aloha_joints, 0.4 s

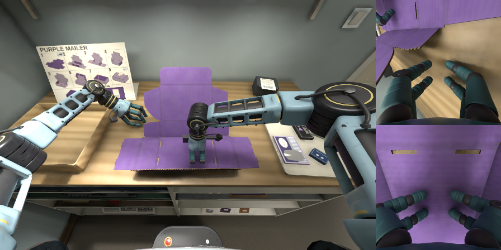R joints 96 21 -111 101 -88 70 78, 420 -34 -3, 1 0 -100, -100 -2 -1, 35, tips 19 -26 110, 19 26 110, -19 26 110, -19 -26 110. L joints 68 44 -69 58 -66 78 98, 581 225 34, 2 -66 -75, -2 75 -66, 24, tips 18 20 131, 19 -20 131, -19 -20 131, -19 20 131. Torso joints 652. Base. Head 0 49. Camera 129 1 510, 66 0 -75, 0 -100 0
[1.184, 0.762, -1.199, 1.015, -1.146, 1.363, 1.703, 0.21, 0.018, 0.020, 0.131, 0.019, -0.020, 0.131, -0.019, -0.020, 0.131, -0.019, 0.020, 0.131, 1.678, 0.366, -1.942, 1.768, -1.541, 1.225, 1.357, 0.32, 0.019, -0.026, 0.110, 0.019, 0.026, 0.110, -0.019, 0.026, 0.110, -0.019, -0.026, 0.110, 0.652, 0.000, 0.000, 0.000, 0.000, 0.849]

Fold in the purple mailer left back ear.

[1.093, 0.964, -1.199, 1.424, -1.149, 1.226, 1.867, 0.21, 0.018, 0.020, 0.132, 0.019, -0.020, 0.131, -0.019, -0.020, 0.131, -0.019, 0.020, 0.131, 1.663, 0.360, -1.953, 1.757, -1.551, 1.214, 1.356, 0.36, 0.019, -0.028, 0.112, 0.019, 0.029, 0.113, -0.019, 0.028, 0.113, -0.019, -0.028, 0.112, 0.652, 0.000, 0.000, 0.000, -0.002, 0.847]
